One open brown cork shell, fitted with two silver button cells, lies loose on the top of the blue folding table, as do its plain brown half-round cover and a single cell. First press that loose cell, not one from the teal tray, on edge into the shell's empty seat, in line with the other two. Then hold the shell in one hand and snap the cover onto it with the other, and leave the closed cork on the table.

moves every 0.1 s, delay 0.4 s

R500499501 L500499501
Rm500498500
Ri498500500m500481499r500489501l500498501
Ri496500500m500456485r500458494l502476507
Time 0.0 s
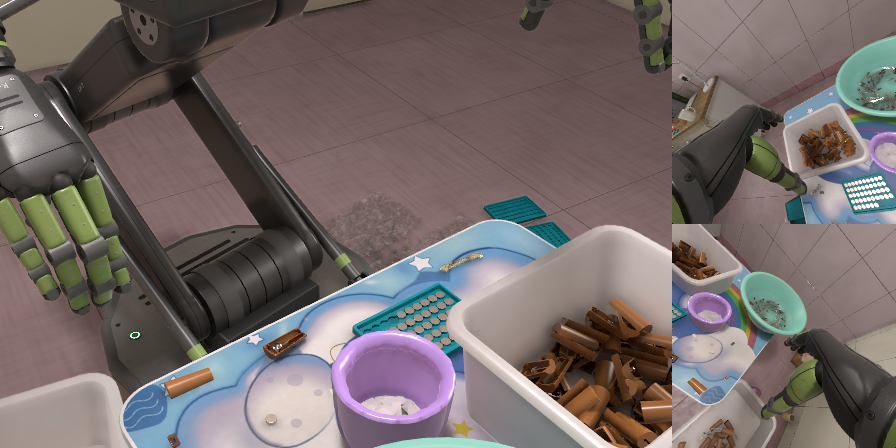C536 R449587362500600500570500428096t515488623i521606624m504606625r487607622l472604602e386489413 L553559397500600500429500571096t515512623i521394624m504394625r487393622l472396602e566534480

Ri495500500m502446462r502437467l506446496
Rm502460457r503451448l507440468
Ri498500500m502484470l505463455
Rl501490466
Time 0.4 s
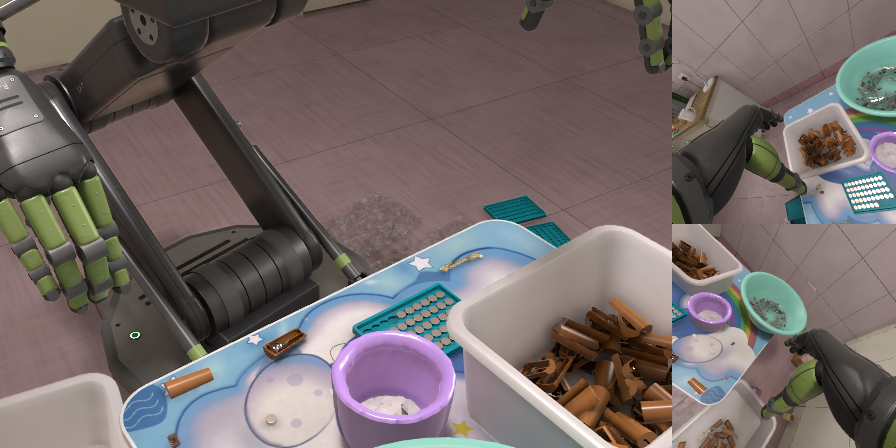C536 R449587362500600500570500428096t515488623i520606624m504593625r487599622l472602604e386489413 L553560397500600500429500571096t515512623i521394624m504394625r487393622l472396602e566534480

Rm500499494l500500486
Rm500499496r500500495l500501494
Rm500500497 Lt507496501i500497499m500499500
Lt537474501i501491496m500491499r500496499
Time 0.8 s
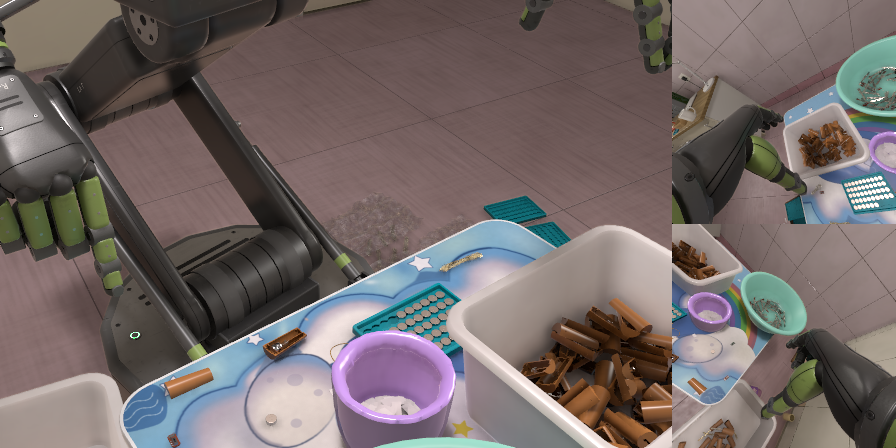C536 R449587362500600500570500428071t515488623i516605624m506544580r490540572l479538570e386489413 L553560397500600500429500571096t515512623i521394624m504394625r487393622l472396602e566534480

Lt557443487i503475486m500478495r499487495l497496497
Lt549419466i505470479m500462483r497472485l494491493
Lt509414453i504473478m500465480r496470480l490484486
Lt485440464m500479484l491484485
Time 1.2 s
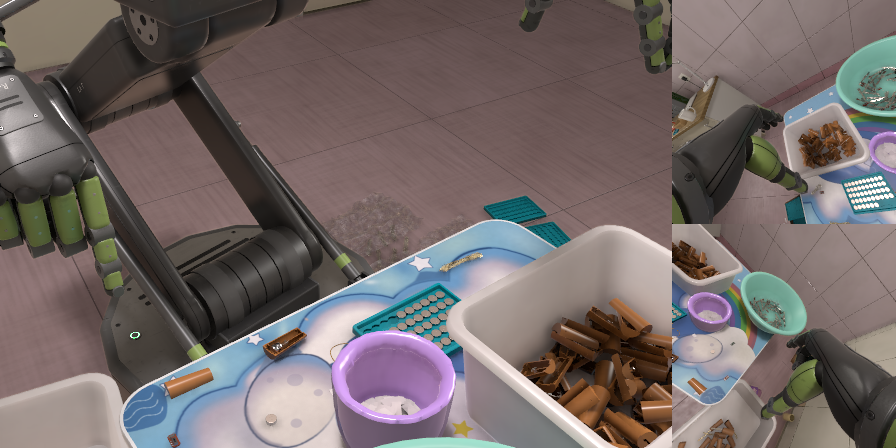C536 R449587362500600500570500428072t515488623i515606624m506544575r490540567l479539560e386489413 L553560397500600500429500571096t520509624i521393624m504393625r487393622l472396602e566534480

Lt480469481i501495495m501492492r498491492l495493492
Li499500500m500499499l498498497
Lt496506506i493523517m500524517r500511509l499501501
Lt493522513i490557526m499577518r502552521l502523512
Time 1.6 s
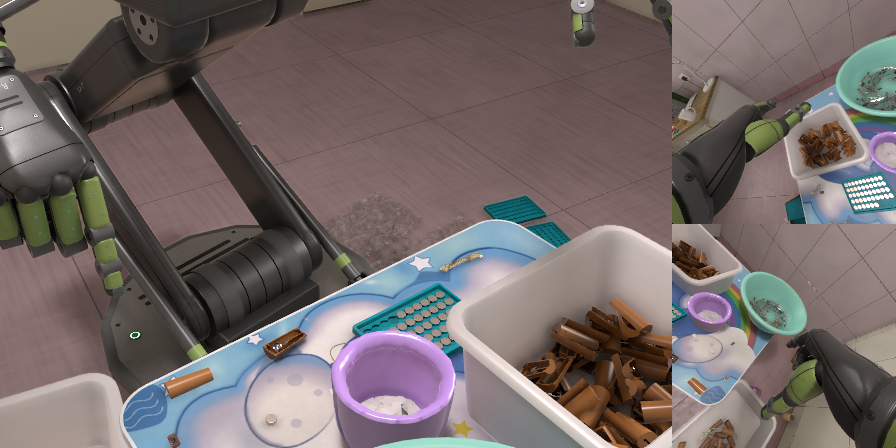C536 R449587362500600500570500428072t515488623i515606624m506544575r490540566l479539560e386489413 L553560397500600500429500571044t575416586i526363604m504351607r484362604l465385594e566534480

Lt483536512i494577518m501601481r505591498l510562506
Lt471543501i498560505m502573455r506584459l515574476
Lt473535494m502530460r506545450l511549456
Lt480523493m501505484r502511470
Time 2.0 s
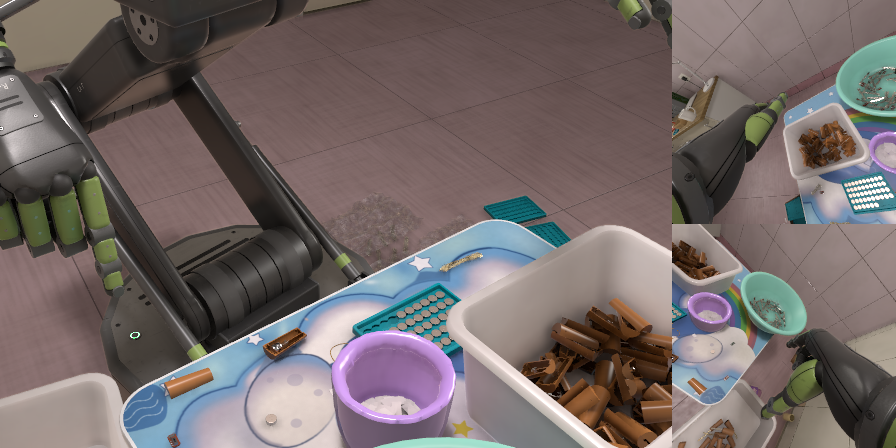C536 R449587362500600500570500428072t515488623i515606624m506544575r490540566l479539560e386489413 L553560397500600500429500571017t558402580i521376615m504364617r483365607l461383592e566534480

Lt492509496l503501486
Rt500501500i500499500 Lt496504498m500500495r500500495l501500496
R504504503499499501500t500512501i500489501 L497504506499500501500t498502499i501505499
R510511506497496501500t500512501i500487501 L493512513498501501500
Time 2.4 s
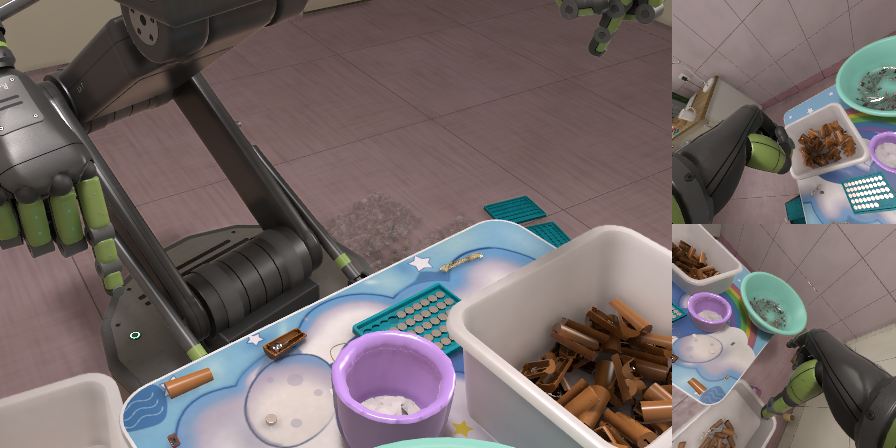C536 R449587362500600500570500428072t515488623i515606624m506544575r490540566l479539560e386489413 L553560397500600500429500571000t528449584i516446626m506456581r490460573l476461568e566534480

R517518508495494502500t500513499i500485495 L488522520497502502500
R522523509493493503500t500511493i500486487 L484528525496503503500
R525528510491491504500t500513485i500487483 L482533528495503504500
R527531511490489504500t501511485i501490489 L482535529494503504500
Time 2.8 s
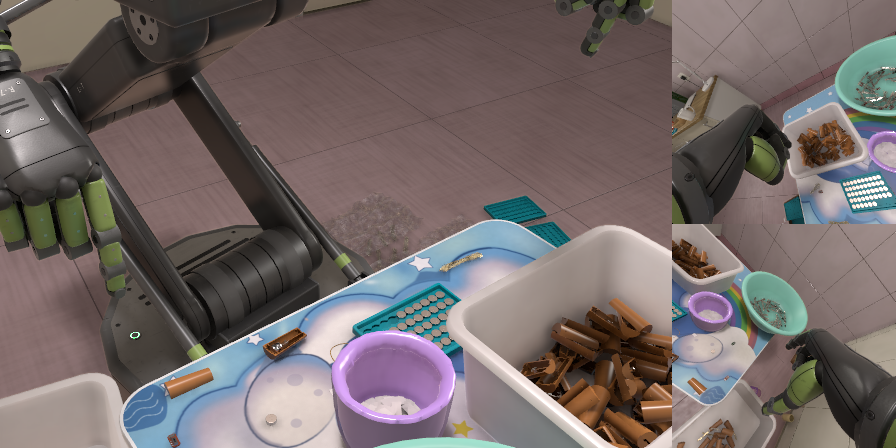C536 R450588363499600499571500430060t515495624i515598625m506544575r490540566l479539560e386490412 L552561398499600499429500571000t521455581i517450625m506456575r490460567l478461560e567535481

R524528510491490503500t501511489i501490495 L484532527495503504500
R517522508493493503500t501512495i501490499 L487524521496503504500e508518519
R512518506494494502500t501512498i501490500 L489519517497503503500
R511517505495494502500t501509500i501495500 L490518517497502502500
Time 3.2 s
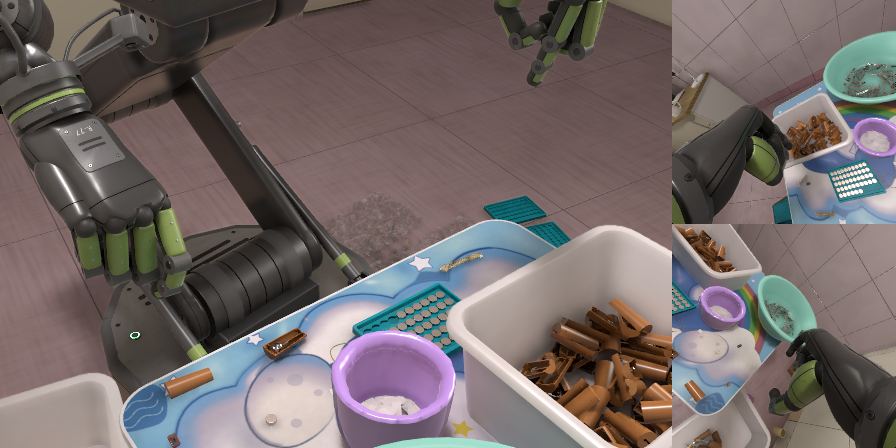C536 R460600366495599488579497439033t515512614i516578610m506544575r490540566l479539560e378512402 L545574408495600493432502574000t521456581i518452625m506456575r490460566l478461560e573545489

R515522507493493503500i501496500 L487525521495503503500
R519528510492490504500t500497500 L484533526494504505500
R522530511490488504500t500500498i501491497m500500498r500501498l500500498 L483538529493504506500
R520530510490488504500t500501500i499499500m500499500r500501500l501500500 L483538529491505506500e501530539
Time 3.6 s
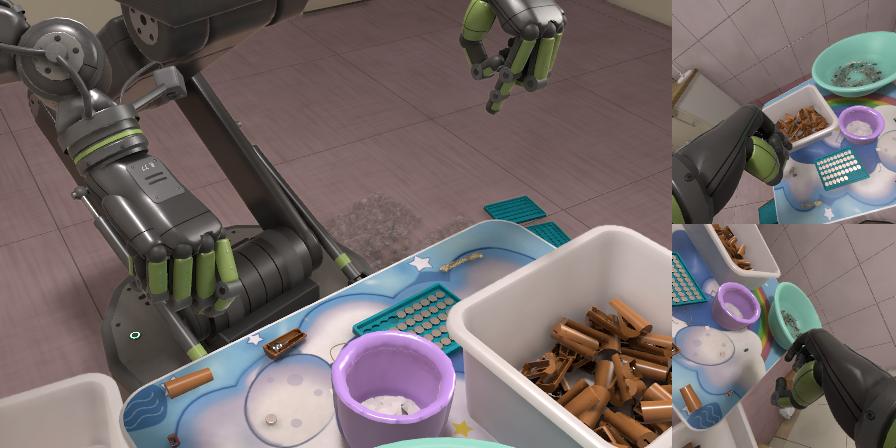C536 R467610368493597477586494450014t517526606i517566608m506544575r490540566l479539560e376540395 L539585417490599487435504576000t521456581i518452625m506456575r490460566l478461560e577555498

R517530510490488504500t500503500m500500501 L483538528490506507500
R514528509490488504500i499504501m500500501r500500501l500500501 L484537527490506508500
R512528507490489504500 L487534523490506508500
R511528506490489504500 L490529519489507508500
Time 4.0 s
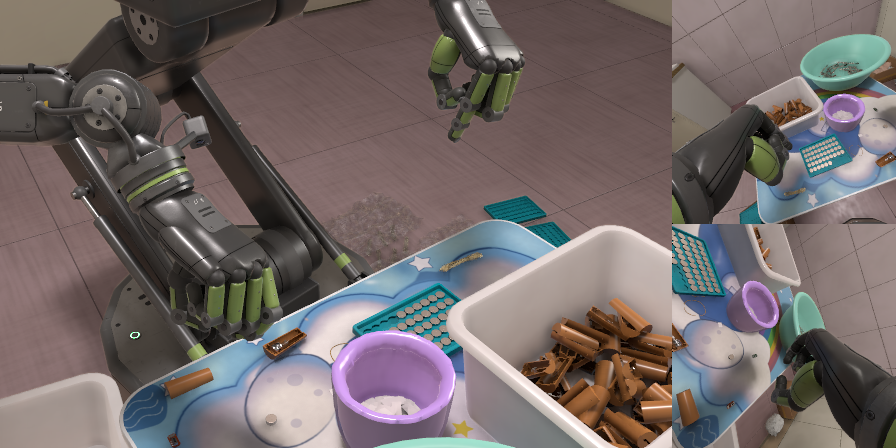C536 R474622371492593464593494464009t517528606i518560607m506544573r490540565l478539559e379572400 L531600428482596478440507579000t521456581i518452625m506456575r490460566l478461560e579567510

R510527506490488504500 L494524514489507508500
R507526505491489504500 L497520509489506507500e493506533
R505525504492490504500 L498512505492504505500
R504524503493492503500
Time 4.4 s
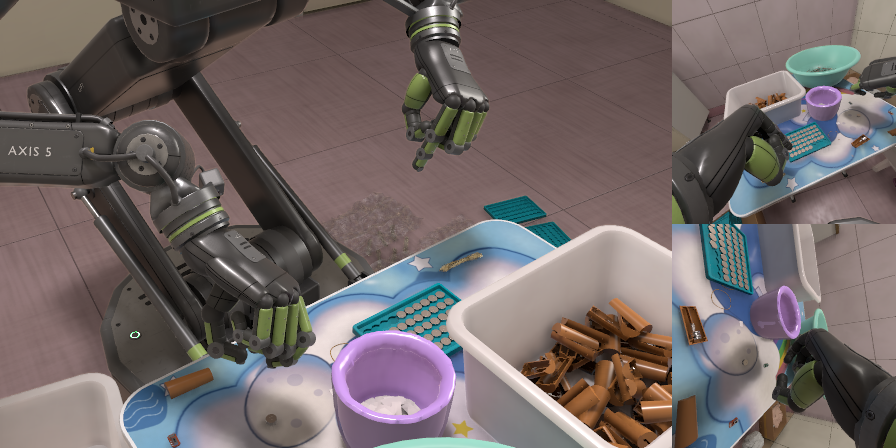C536 R480635373494586449598496481008t517530606i518564608m506543574r490540566l479539560e384584404 L524615438469589466446513583000t521456581i518452625m506456575r490460566l478461560e577579530

R503520502496495502500
R502516501
R501509500
hold
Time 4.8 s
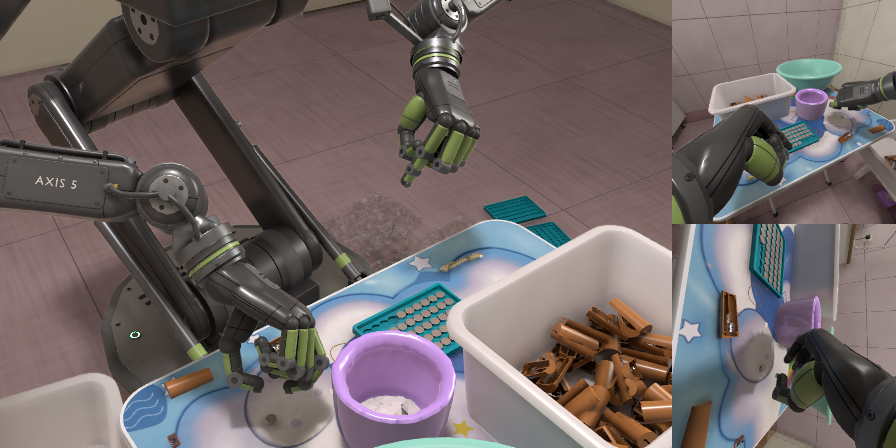C536 R483646374498578437600501497008t517530606i518564608m506543574r490540566l479539560e387591408 L522622442458580458451519585000t521456581i518452625m506456575r490460566l478461560e574582545

hold
hold
hold
L501500500500501500500
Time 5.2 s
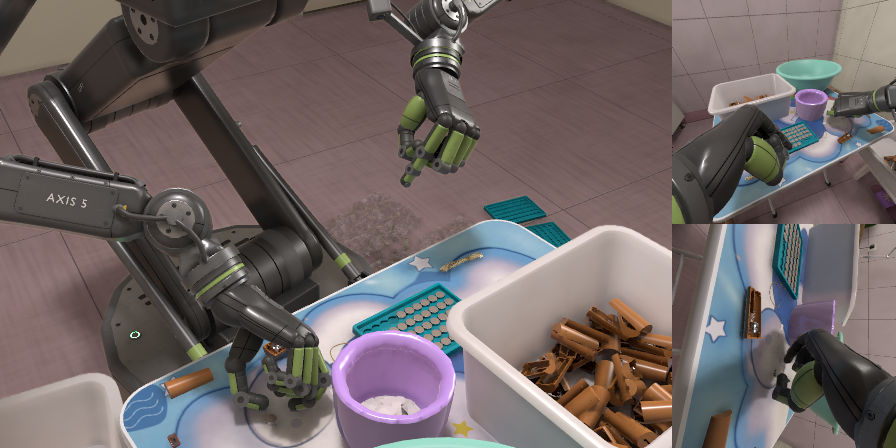C536 R484652374498577436600502500008t517530606i518564608m506543574r490540566l479539560e389594410 L522622441458580458451519585000t521456581i518452625m506456575r490460566l478461560e574582545

hold
R500498500
hold
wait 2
R499503499
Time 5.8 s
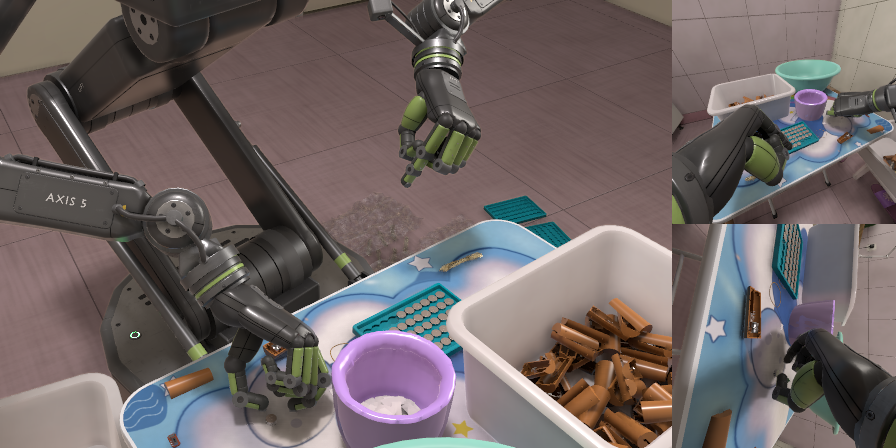C536 R484652374498577436600502500008t517530606i518564608m506543574r490540566l479539560e389594410 L522622441458580458452520585000t521456581i518452625m506456575r490460566l478461560e574582545

R498505498 L500499500
R498505497
R499504497499500500500
hold
R500500500
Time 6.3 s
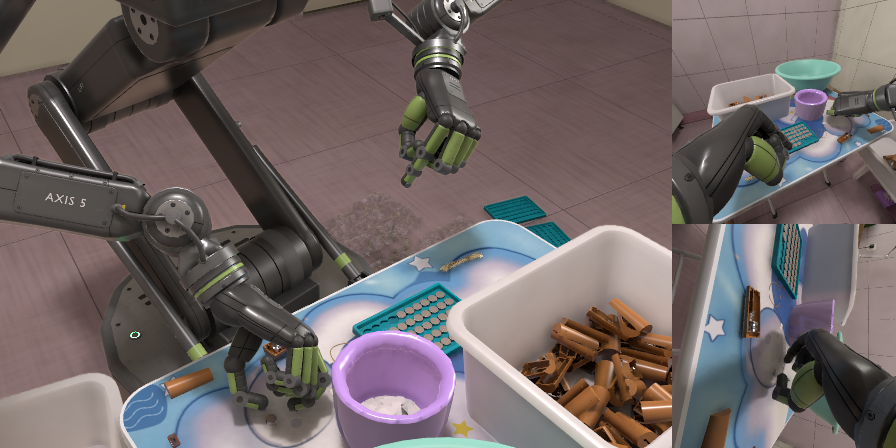C536 R484652374498577436600502500008t517530606i518564608m506543574r490540566l479539560e388594410 L522622441458580458452520585000t521456581i518452625m506456575r490460566l478461560e574582545

hold
hold
Rt500505500i500495500
hold
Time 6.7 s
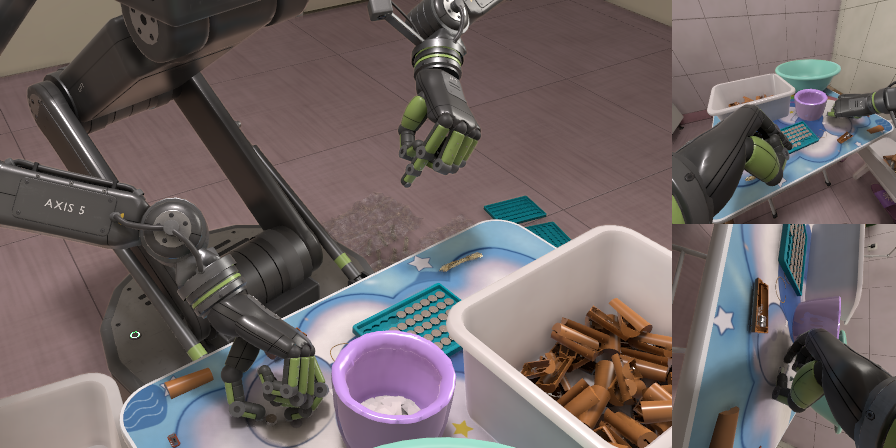C536 R483654373498576435600502500008t517530606i518564608m506543574r490540566l479539560e388595411 L522622441458580458452519585000t521456581i518452625m506456575r490460566l478461560e574582545

Ri500495500
Ri500495500
Rt500501500i500495500
Rt500497500i500495500
Rt500499499i500499499
Rt501501498i501499498m500500498r500500498l500501498
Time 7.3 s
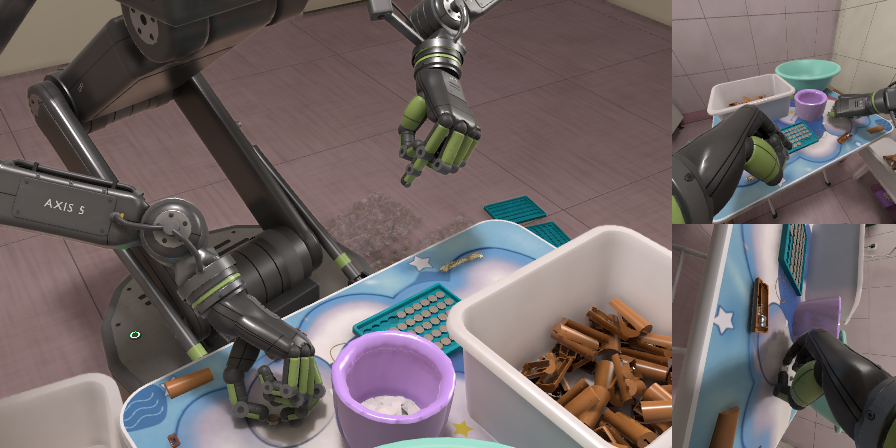C536 R483654373498576435600502500002t517534606i518559608m506543574r490540566l479539560e388595411 L522622441458580458452519585000t521456581i518452625m506456575r490460566l478461560e574582545

R500500500t501503499i501498498m500500497r500500497l501500497
Rm500500497l501500497
Rt500502500m500500497r500500497l500500498
R500501501m500500497l500501498
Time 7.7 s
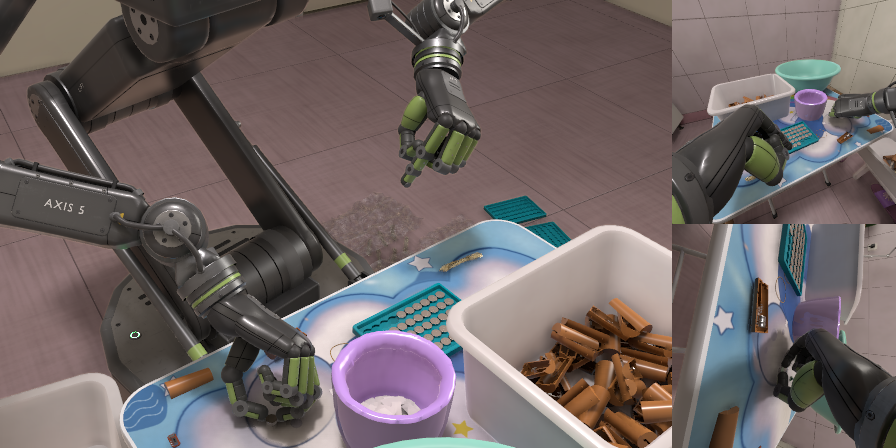C536 R483654373498576435600502500001t517533606i519555608m506543574r490540566l479539560e388595411 L522622441458580458452519585000t521456581i518452625m506456575r490460566l478461560e574582545

Ri500498500r500501498
R499501500
R499501500
hold
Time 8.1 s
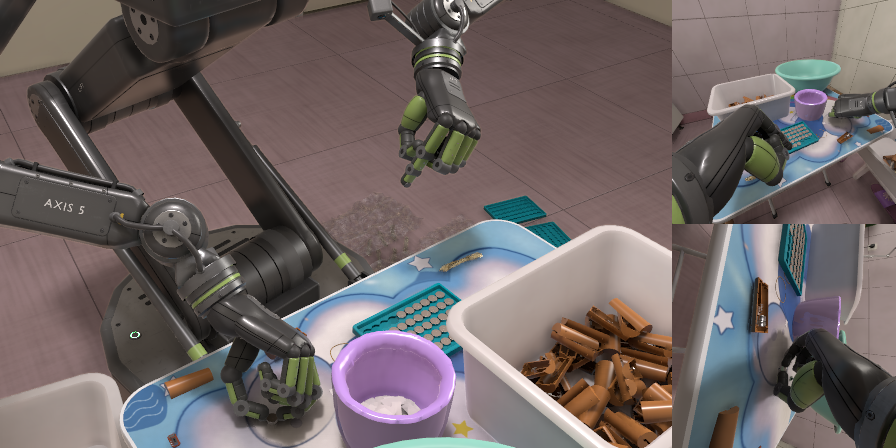C536 R483654373499576435600502500000t518534606i519556607m506543571r490540563l479539557e388595411 L522622441458580458452520585000t521456581i518452625m506456575r490460566l478461560e574582545

hold
R500498501503502498500
R499494502507504497500
R499492502510505496500
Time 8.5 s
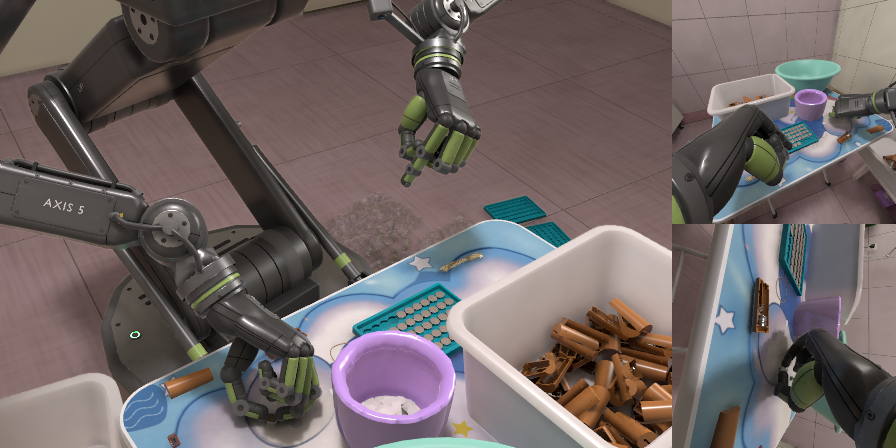C536 R483654373499576435600502500000t517534606i519556608m506543569r490541561l479540555e388595411 L522622441458580458452520585000t521456581i518452625m506456575r490460566l478461560e574582545

R499492502513507494500t500502499i500498499
R498494503514508493500m500500501
R498495504514508494500r499500501l500500501
R498496506515508494500
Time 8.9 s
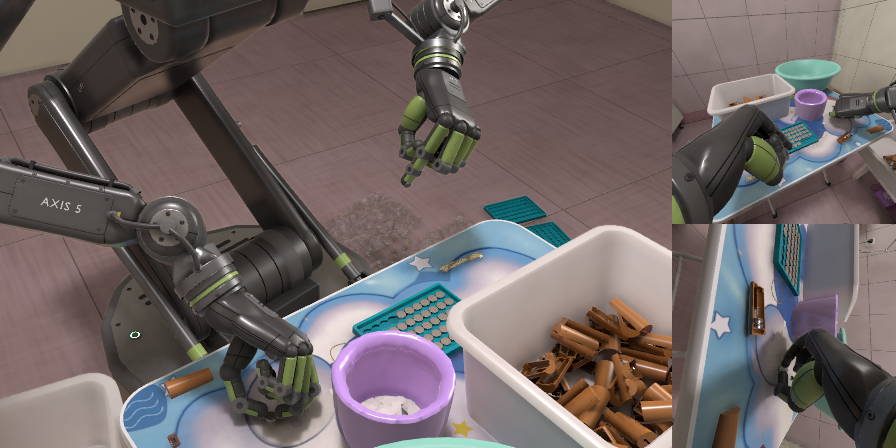C536 R482653374499579439600499497000t517534606i519555608m506543569r490541561l479540555e387594410 L522622441458580458452519585000t521456581i518452625m506456575r490460566l478461560e574582545

R498496505515508494500
R497497506514508494500
R497497506514508494500
R496497506514508494500
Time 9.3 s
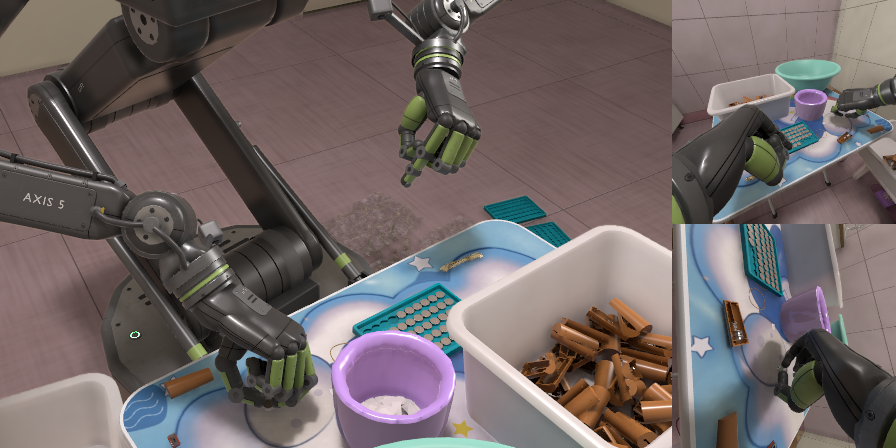C536 R482651376501590457599492485000t517534606i519555608m506543569r490541561l479540555e385590409 L522622441458580458452519585000t521456581i518452625m506456575r490460566l478461560e574582545

R496498507514508493500
R497499507514508493500
R497499506514507494500
R497500506515507494500
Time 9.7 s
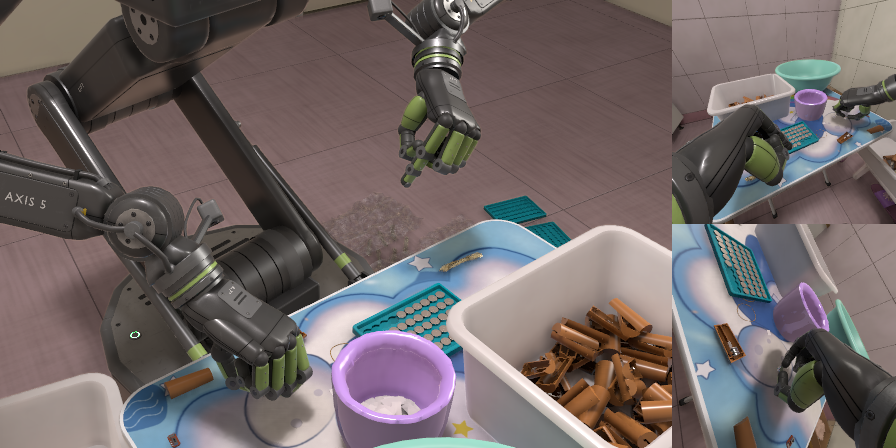C536 R481650379506597477595488471000t517534606i519555608m506543569r490541562l478540556e383588408 L522622441458580458452519585000t521456581i518452625m506456575r490460566l478461560e574582545

R496501507515508494500
R496501506514508494500
R497501505514508494500
R497502505514508494500
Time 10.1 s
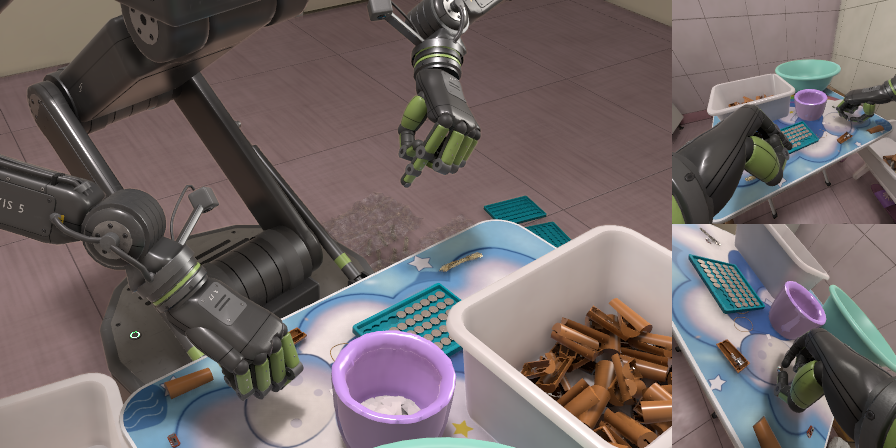C536 R480649383514599497589486457000t517534606i519555608m506543569r490541562l478540556e380585408 L522622441458580458452519585000t521456581i518452625m506456575r490460566l478461560e574582545

R498503505514507493500
R498503504515507493500
R498503503515508494500
R499504503514507494500
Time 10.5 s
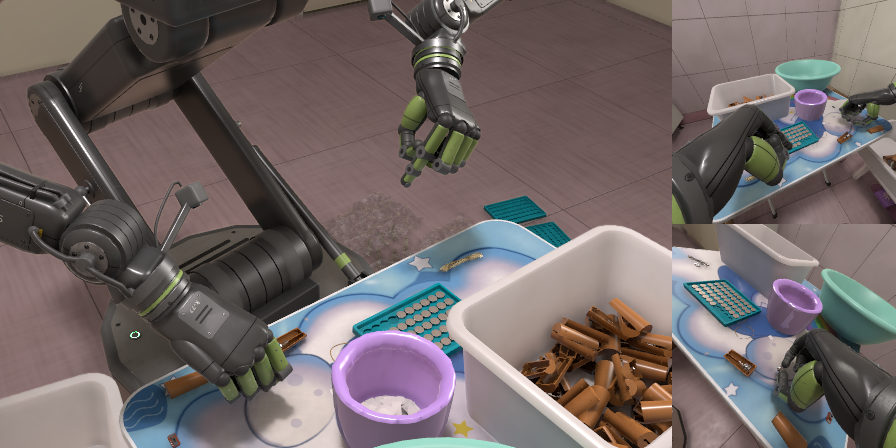C536 R478650386524596517582489444000t517534606i519555608m506543569r490541562l478540556e378582408 L522622441458580458452519585000t521456581i518452625m506456575r490460566l478461560e574582545

R500504502513506494500
R499502499508505497500
hold
hold
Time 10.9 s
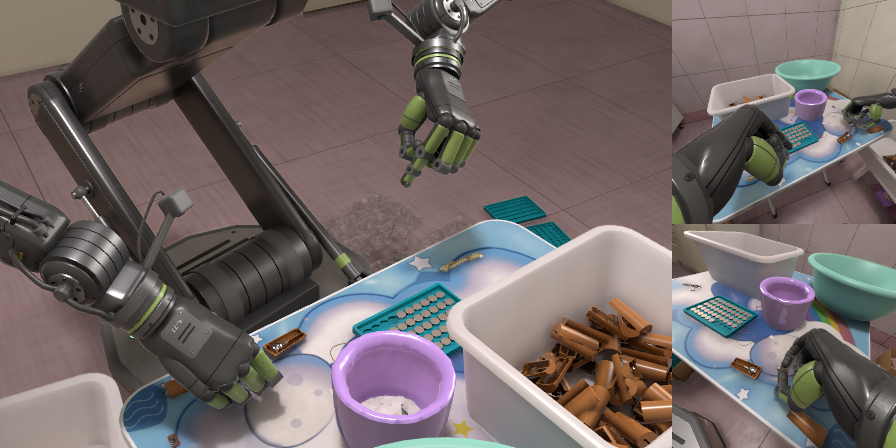C536 R478651388537587534574495433000t517534606i519555608m506543569r490541562l478540556e377578406 L522622441458580458452519585000t521456581i518452625m506456575r490460566l478461560e574582545

hold
hold
hold
R501499501
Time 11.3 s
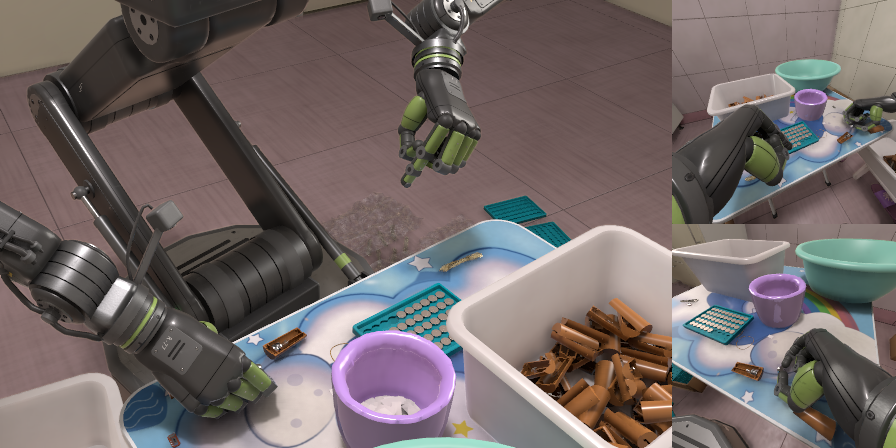C536 R478652389544580541569500427000t517534606i519555608m506543569r490541562l478540556e379575403 L522622441458580458452519585000t521456581i518452625m506456575r490460566l478461560e574582545

hold
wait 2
R501502501
R501505501
R500504500
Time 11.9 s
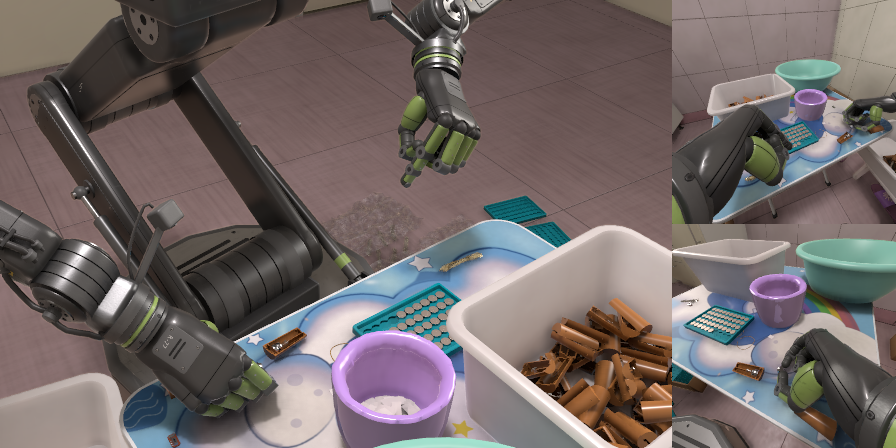C536 R478652389544580541569500427000t517534606i519555608m506543569r490541562l478540556e379576403 L522622441458580458452519585000t521456581i518452625m506456575r490460566l478461560e574582545

R500502499
R500501500
R500501500
R500501500
hold
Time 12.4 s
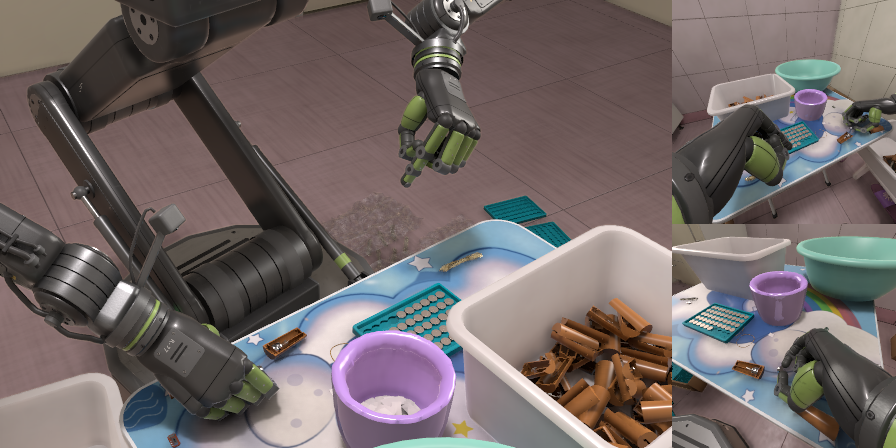C536 R478654389544580541569500427000t517534606i519555608m506543569r490541562l478540556e379576403 L522622441458580458452519585000t521456581i518452625m506456575r490460566l478461560e574582545

hold
R500500500500500500500
hold
hold
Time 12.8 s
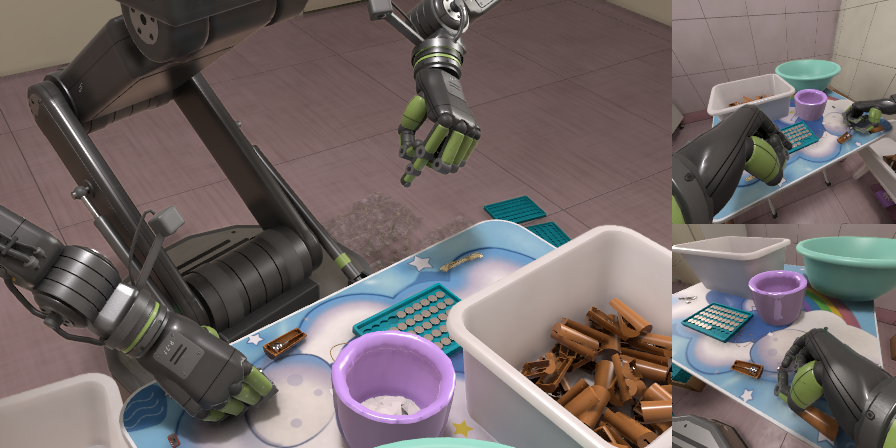C536 R478654389544580541569500427000t517534606i519555608m506543569r490541562l479540556e379576403 L522622441458580458452520585000t521456581i518452625m506456575r490460566l478461560e574582545

R501499501
Ri500499500
Rt500501500
Rt500499500i500501500
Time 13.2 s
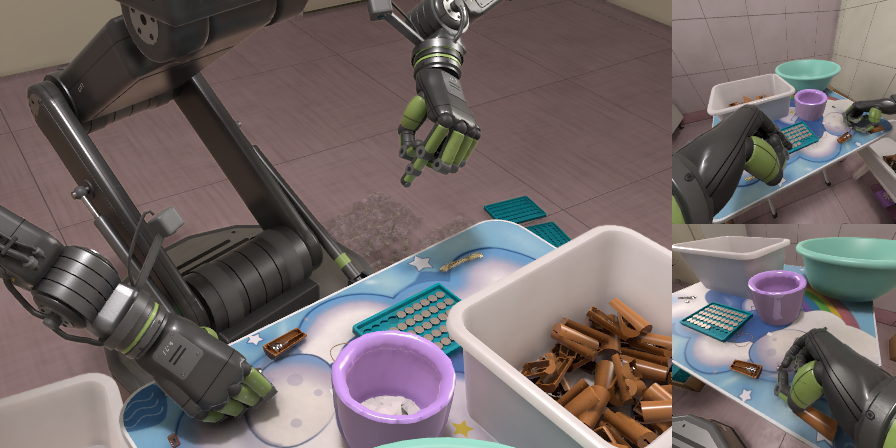C536 R477654388544580541569499427000t517534606i519555608m506543569r490541562l479540556e379576403 L522622441458580458452520585000t521456581i518452625m506456575r490460566l478461560e574582545

Rt500497500i500503499
Rt500494501i499505499
Rt500497500i499507500m500500502r500500502l500499501
Rl500500502
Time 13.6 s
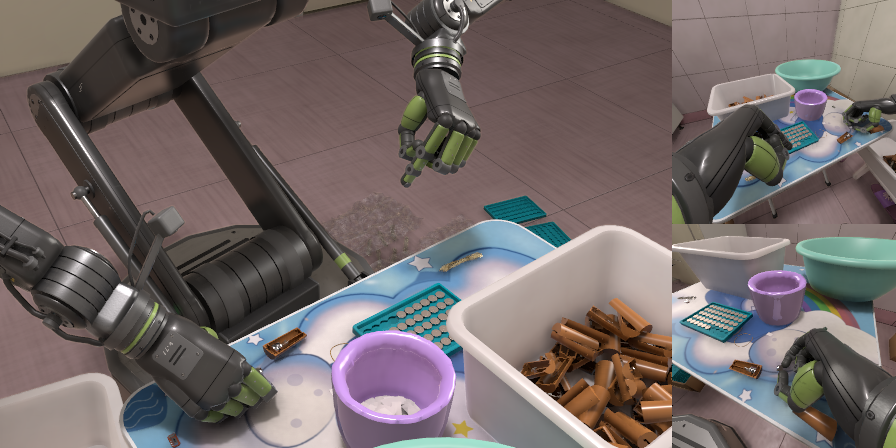C536 R477654388544580541569499427000t517535606i519555608m506543569r490541562l479540556e379576403 L522622441458580458452519585000t521456581i518452625m506456575r490460566l478461560e574582545

Rm500500502r500500502l500500503
Rm500500502r500500502l501500503
R502500504499499502500m500500502l501500503
R503499504496499505500m500500502r500499501l501499503e497512511
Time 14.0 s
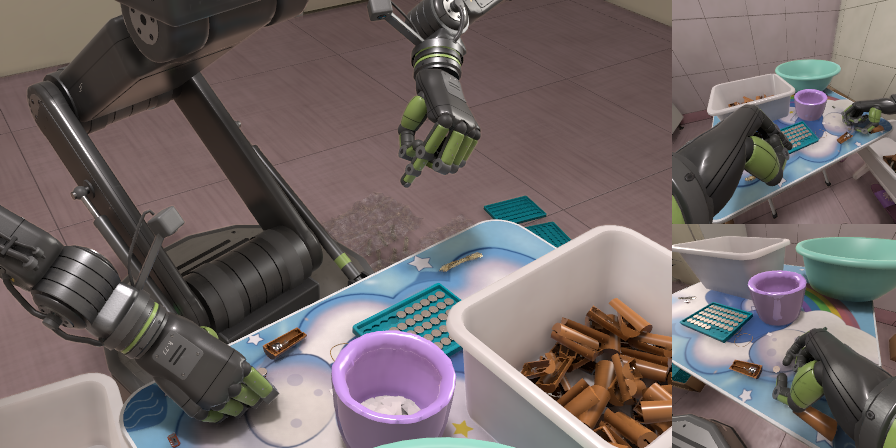C536 R477654389544580541569499427006t517530607i518560607m506543570r490541563l478540556e379576403 L522622441458580458452520585000t521456581i518452625m506456575r490460566l478461560e574582545

R503499503493500507500e496515515
R502498502491501509500l500499500
R502498503489501511500l500500499
R503497502490501510500
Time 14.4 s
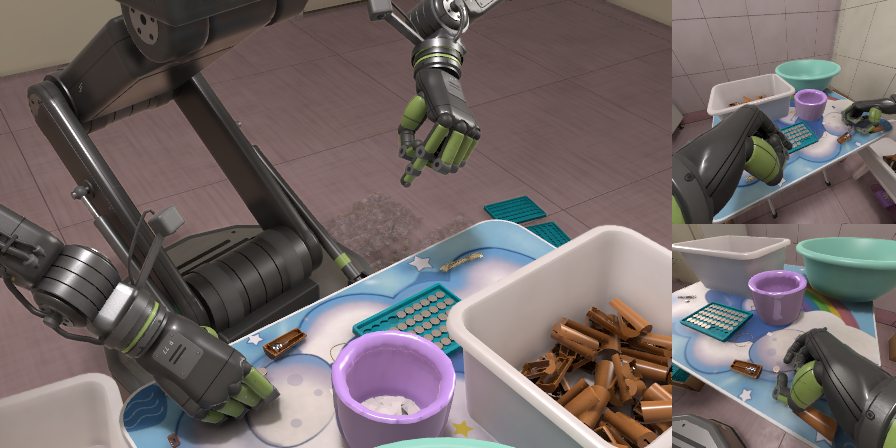C536 R478654389542581540569500428007t517531606i518563608m506543573r490541565l479539560e379577404 L522622441458580458452520585000t521456581i518452625m506456575r490460566l478461560e574582545

R502498500494501506500
R501499500l500500499
hold
hold
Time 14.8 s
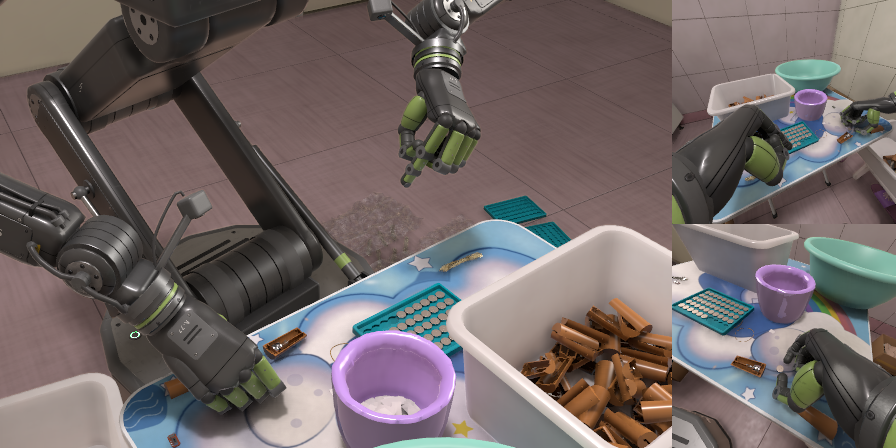C536 R478654390531590529569500428007t517531606i518563608m506543574r490540566l479538561e378585411 L522622441458580458452520585000t521456581i518452625m506456575r490460566l478461560e574582545

R501497501494496503500
R502495501489493507500
R503494502487492508500
R502494502486492508500
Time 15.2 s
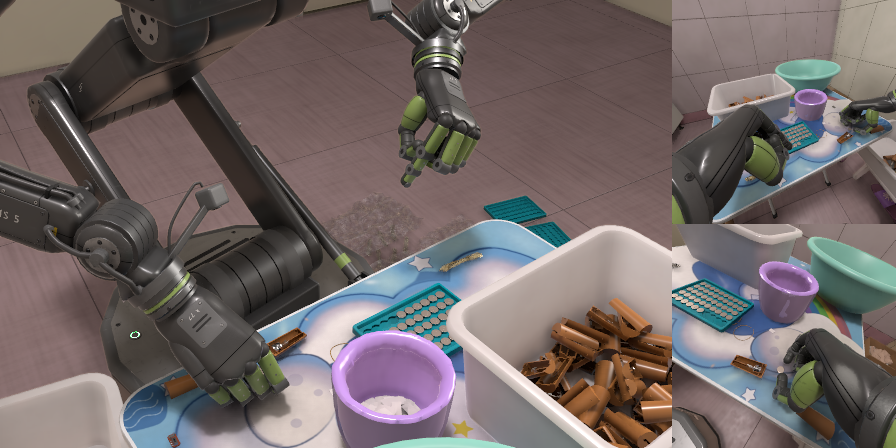C536 R478654390527593524568499427007t517531606i518563608m506543574r490540566l478539560e378588414 L522622441458580458452519585000t521456581i518452625m506456575r490460566l478461560e574582545

R502495502486492508500
R502496502486492508500
R502497502486492509500
R502496501486493508500
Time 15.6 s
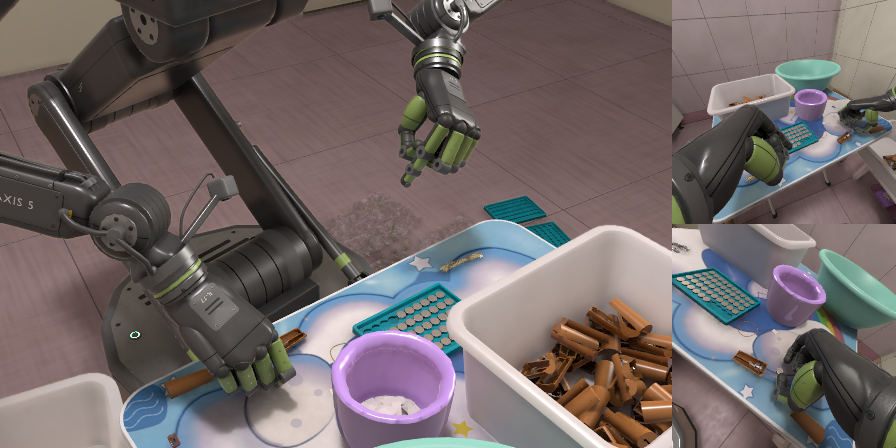C536 R479653390516598511575495435007t517531606i518563608m506543574r490540566l478539560e380589414 L522622441458580458452519585000t521456581i518452625m506456575r490460566l478461560e574582545

R502497502487493508500
R501498503487492508500
R501499502486492508500
R502499502486493508500
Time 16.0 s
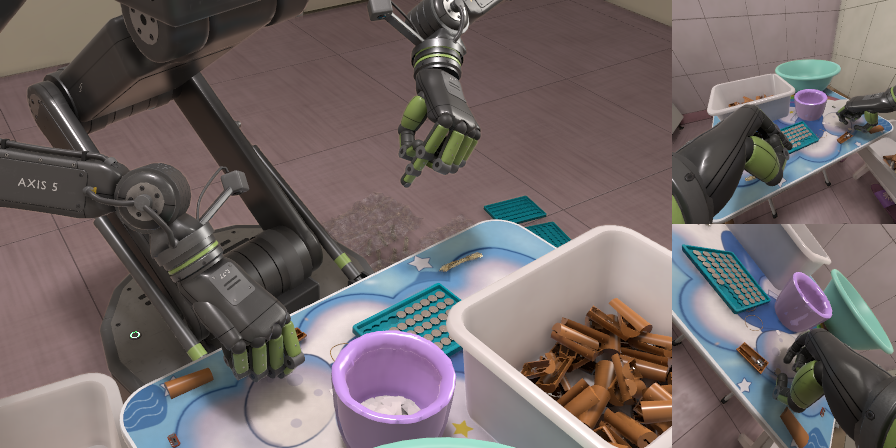C536 R479651390503599490583492445007t517531606i518563608m506543574r490540566l478539560e382592414 L522622441458580458452519585000t521456581i518452625m506456575r490460566l478461560e574582545

R502500502486492508500
R501501502486492509500
R501501502487493508500
R501501502487493508500
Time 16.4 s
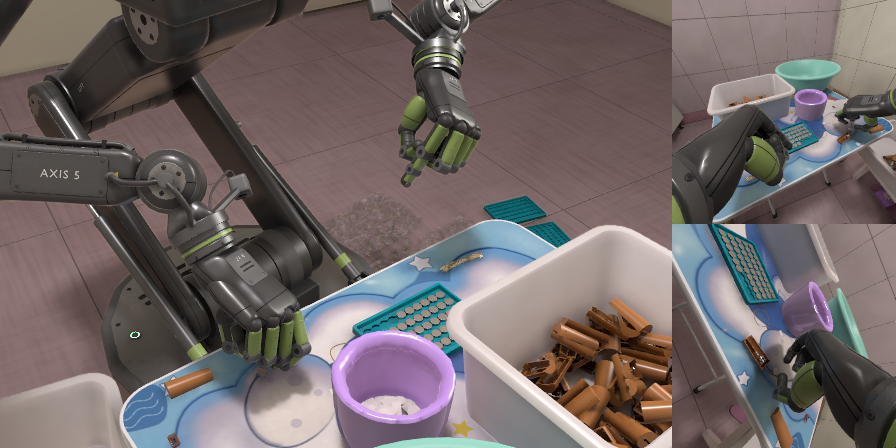C536 R479651390493595470590493457007t517531606i518563608m506543574r490540566l478539560e385595415 L522622441458580458452520585000t521456581i518452625m506456575r490460566l478461560e574582545

R501502502486492508500
R501503502487492508500
R500501501492496505500
R500500500
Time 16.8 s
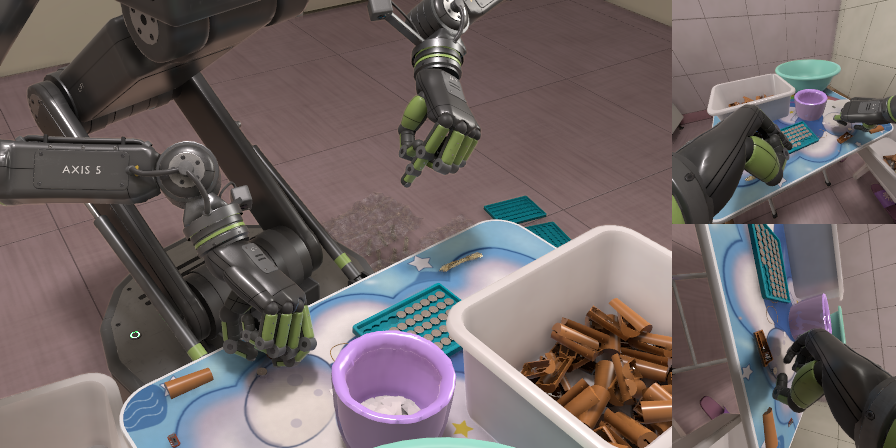C536 R479651390487585450595496469007t517531606i518563608m506543574r490540566l478539560e387599417 L522622441458580458452520585000t521456581i518452625m506456575r490460566l478461560e574582545

hold
hold
hold
hold
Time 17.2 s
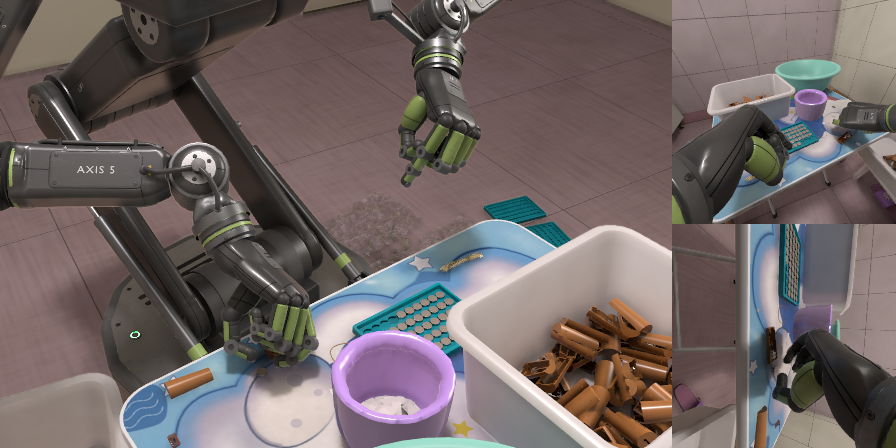C536 R479651390484575436597501477007t517531606i518563608m506543574r490540566l478539560e389601418 L522622441458580458452520585000t521456581i518452625m506456575r490460566l478461560e574582545

R500500500
hold
R500500499
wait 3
R500503500500499500500
R499507500
R499507500
R500505500
